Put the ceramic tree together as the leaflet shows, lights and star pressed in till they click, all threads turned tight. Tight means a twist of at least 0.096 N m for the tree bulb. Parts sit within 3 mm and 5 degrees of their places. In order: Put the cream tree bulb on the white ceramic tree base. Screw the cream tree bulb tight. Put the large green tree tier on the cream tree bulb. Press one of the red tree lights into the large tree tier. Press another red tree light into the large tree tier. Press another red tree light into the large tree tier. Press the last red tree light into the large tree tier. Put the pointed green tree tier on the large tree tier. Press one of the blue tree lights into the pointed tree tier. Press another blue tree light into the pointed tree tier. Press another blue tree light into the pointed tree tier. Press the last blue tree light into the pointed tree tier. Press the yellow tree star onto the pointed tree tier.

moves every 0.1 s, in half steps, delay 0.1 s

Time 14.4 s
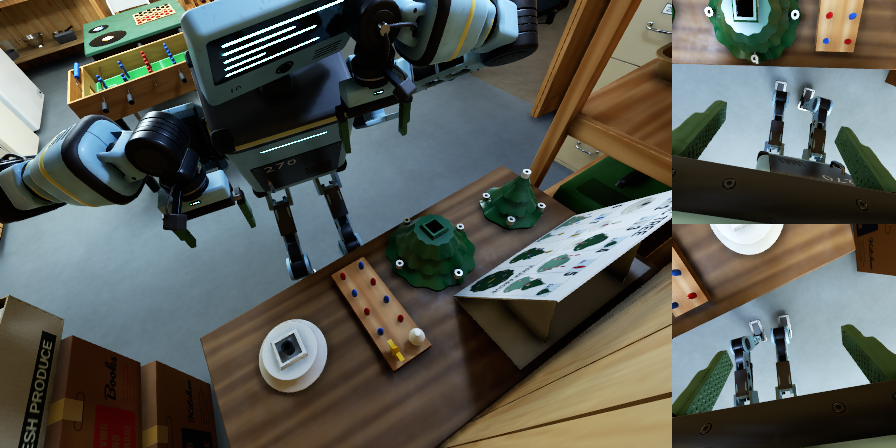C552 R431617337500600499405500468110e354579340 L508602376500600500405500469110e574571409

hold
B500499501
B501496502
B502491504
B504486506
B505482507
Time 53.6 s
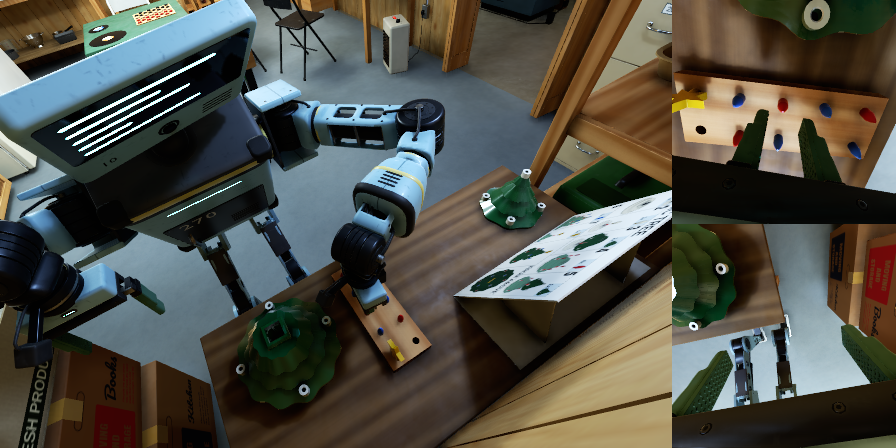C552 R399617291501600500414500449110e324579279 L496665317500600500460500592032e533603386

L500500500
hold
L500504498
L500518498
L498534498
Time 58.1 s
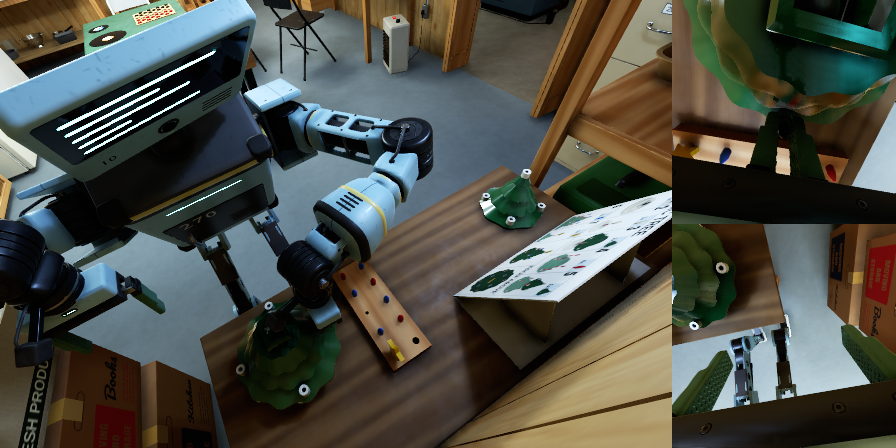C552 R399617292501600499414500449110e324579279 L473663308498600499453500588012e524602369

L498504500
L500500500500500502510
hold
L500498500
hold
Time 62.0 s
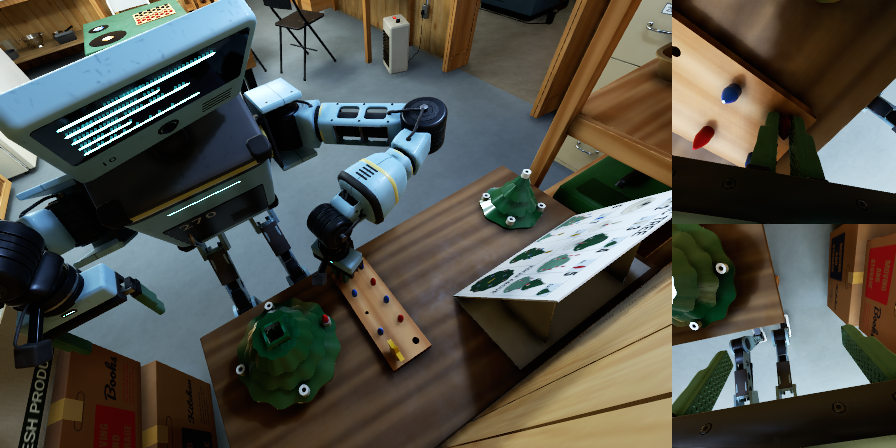C552 R399617291501600500414500449110e324579279 L482677341500600500420500560012e536609395

L491450495500488500500e495468493
L479444491500474500500
L454444476500456500500
L432452463502444500500
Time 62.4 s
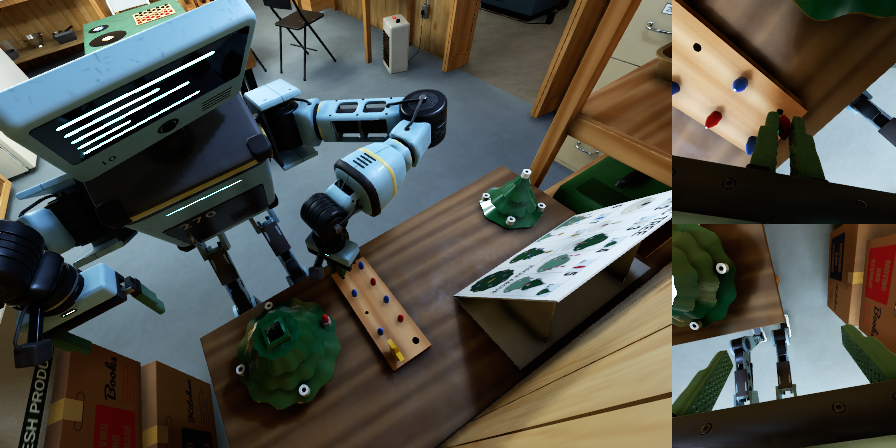C552 R399617291501600499414500449110e324578279 L481669340500600500416500554012e535603393

L421460456500440500500e458466413
L415468453500440500500e450464412
L413472453500438502500e442466415
L413476453498438500500
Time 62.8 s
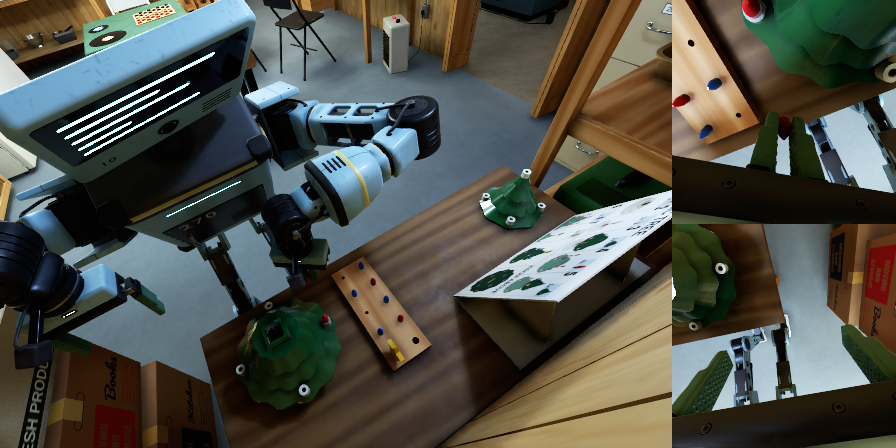C552 R399617291500600500414500449110e324579279 L466659332501600500401501515012e526595375

L419486456498442500500
L426492460498446502500
L446504471500460502500
L467514482500474500500
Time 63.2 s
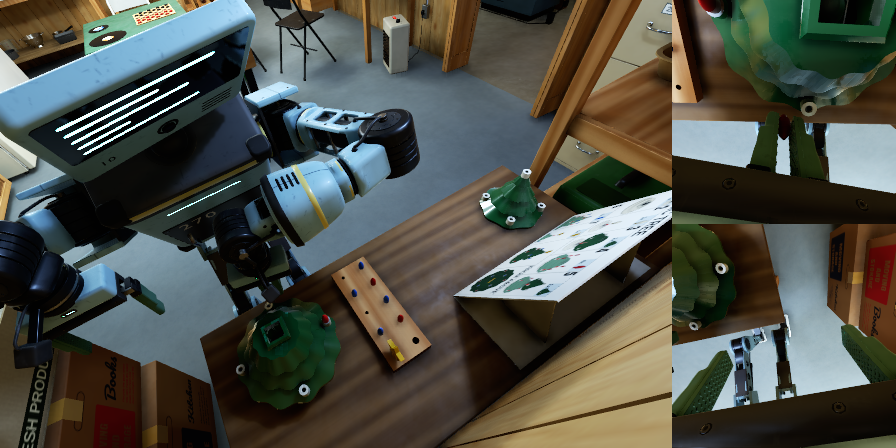C552 R399617291501600500414500449110e324579279 L447655322500600501405501470012e512590359

L487512492498486500500
hold
hold
hold
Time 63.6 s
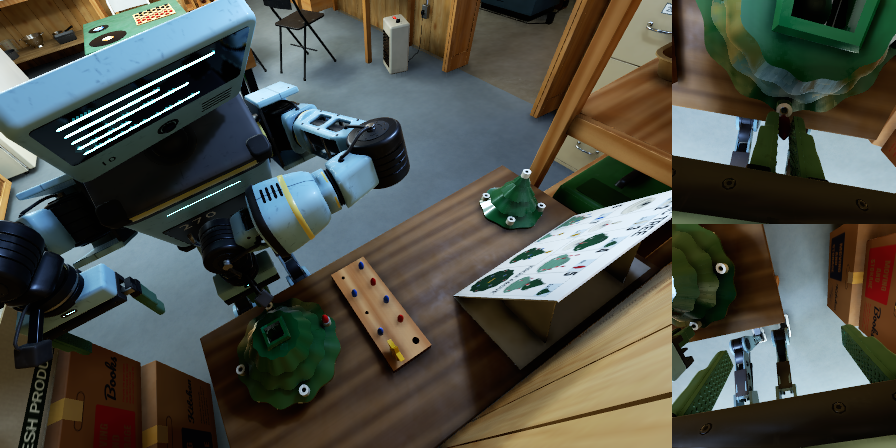C552 R399617291501600500414500449110e324579279 L441656319500600500412500453012e508591355

L498508498
L498516498
L498520498498500498500
L500520500495500497500e495500497
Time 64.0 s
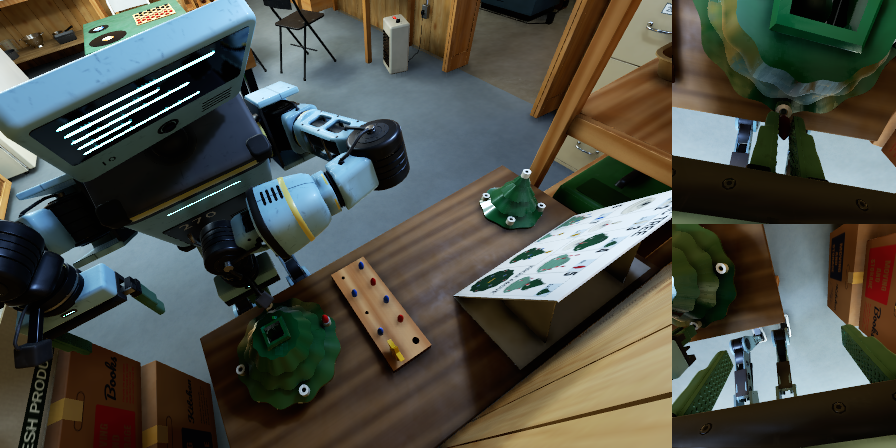C552 R399617291501600500414500449110e324579279 L440658318500600500412500453012e508592355

L502520498e495500497
L501520496
L501520496
L501516496
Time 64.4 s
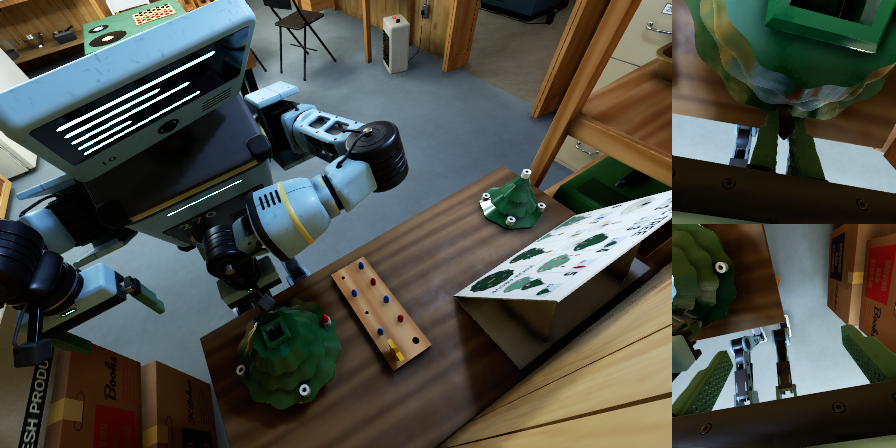C552 R399616292501600499414500449110e324579279 L440662318501600498412500453012e508592354

L501514496
hold
hold
L500502498
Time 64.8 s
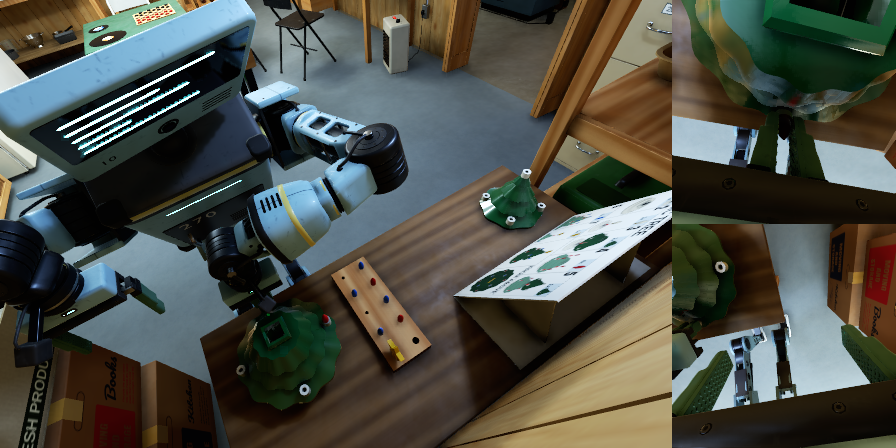C552 R399617292501600499414500449110e324579279 L440663318501600499412500453012e508593354

L500498500498500500510
L498496502
hold
hold
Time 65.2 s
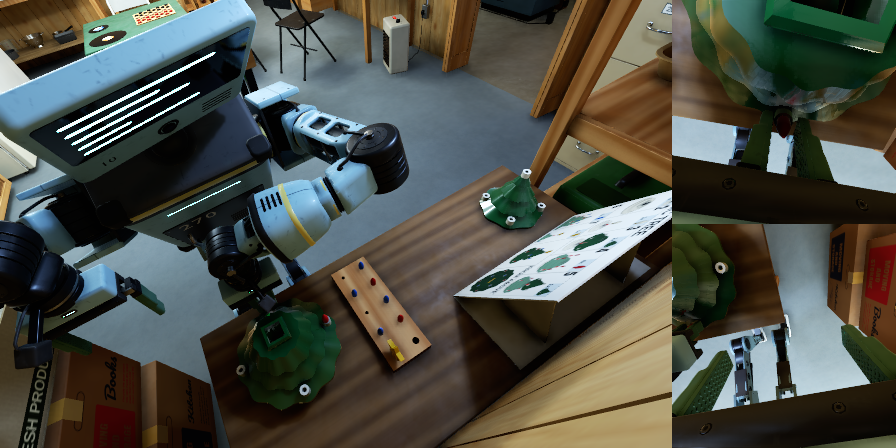C552 R399617291501600500414500449110e324579279 L440662318501600498412500453022e508593354

L500498500
L500482500
L502462500500500500510
L510454503
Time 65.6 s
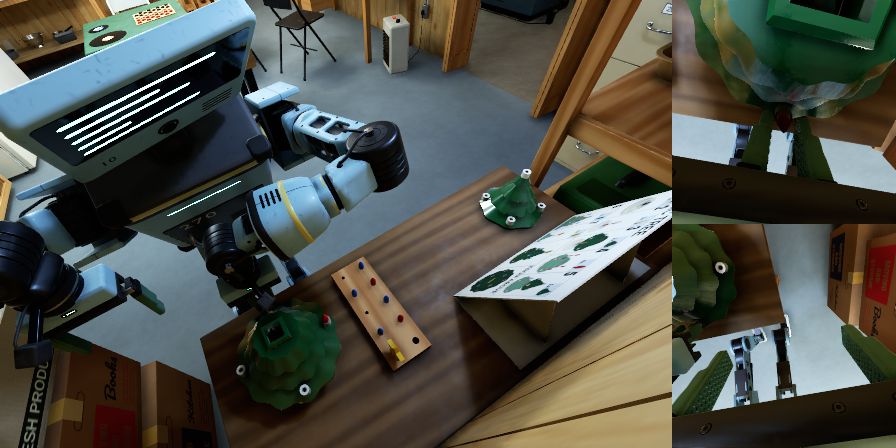C552 R399617291501600500414500449110e324579279 L440660318501600498411500453029e508592354

L525454509500502500500
L555470517
L584486525502502500500e557494565
L599500529502504500500
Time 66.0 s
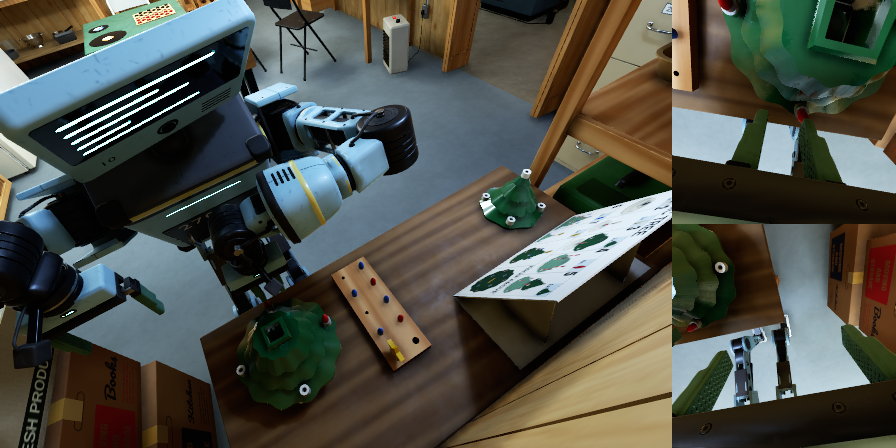C552 R399617291501600500414500449110e324579279 L449652321501600498411500454032e513589361

L603508530502504500500
L603514530502504500500
L603518530502504502500
L603522530e544526589
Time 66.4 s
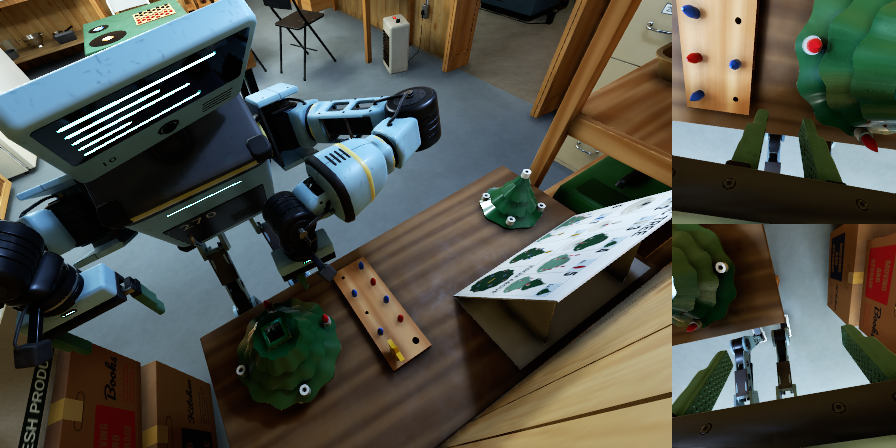C552 R399617291501600500414500449110e324579279 L472653327500600499410500457032e527592379

L601524531502502500500e534518584
L595528530502504500500
L586534525
L561536518502502500500
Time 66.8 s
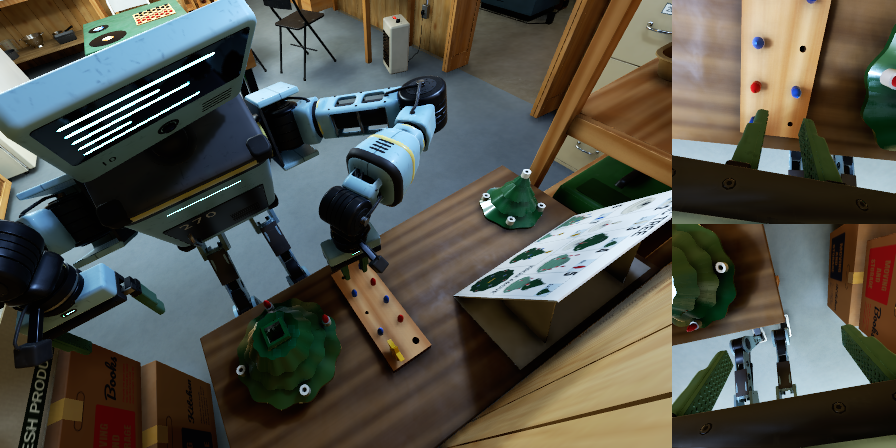C552 R399617291501600500414500449110e324579279 L494659334499600500409499459032e535598398

L534530510
L514518502
L504506499500500498500
hold
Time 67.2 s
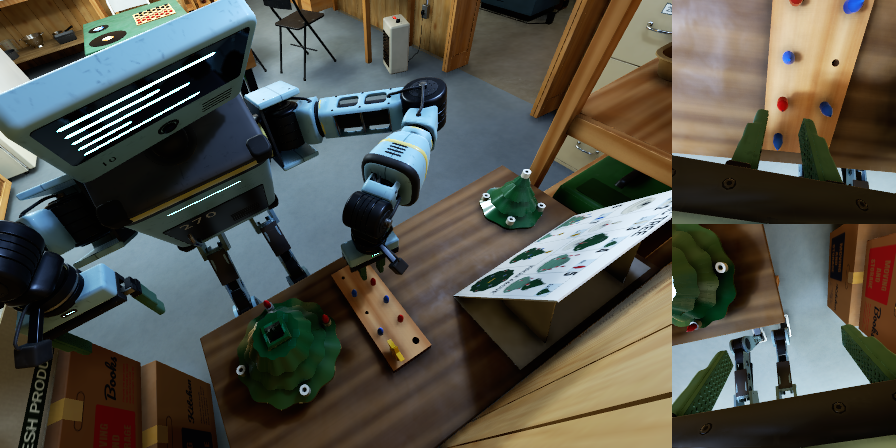C552 R399617291501600500414500449110e324579279 L501665336500600501408500460032e537602404

hold
L500514500
L500530500
L500540500
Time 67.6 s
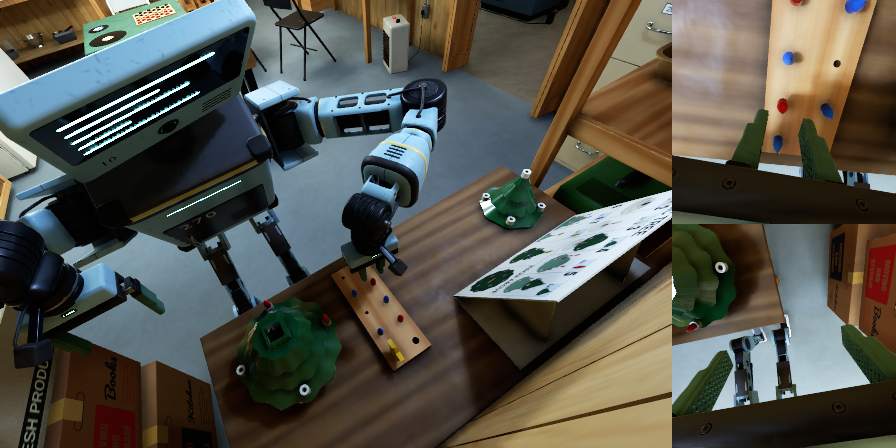C552 R399617291501600500414500449110e324579279 L501667336500600501408500460032e537603404

L500542500498500500500
L500540500e499512496
L502532500
L500516498
